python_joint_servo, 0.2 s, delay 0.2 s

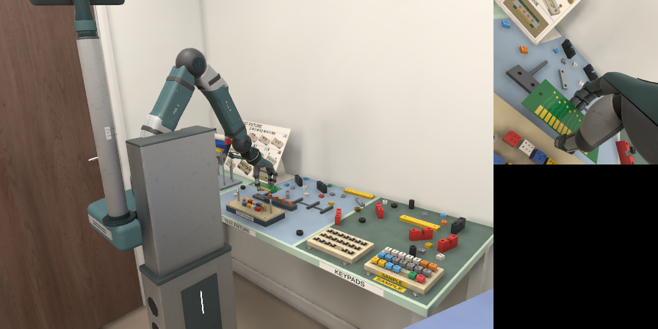R joints 93 26 128 -13 -4, 47 -487 972, -4 -2 -100, 1 -100 2, 54, tips 15 11 125, 24 80 125, 7 80 125. Torso joints 711. Base. Camera -1018 513 1518, 73 -62 -30, -66 -75 -6
arm.servo_j([1.623, 0.457, 2.240, -0.220, -0.072])
arm.gripper.move(0.054)
arm.move_thumb(0.015, 0.011, 0.125)
arm.move_index(0.024, 0.080, 0.125)
arm.move_middle(0.007, 0.080, 0.125)
torso.move(0.711)
base.move(0.000, 0.000, 0.000)

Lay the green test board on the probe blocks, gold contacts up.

arm.servo_j([1.618, 0.429, 2.428, -0.381, -0.056])
arm.gripper.move(0.050)
arm.move_thumb(0.015, 0.014, 0.125)
arm.move_index(0.023, 0.079, 0.125)
arm.move_middle(0.007, 0.079, 0.125)
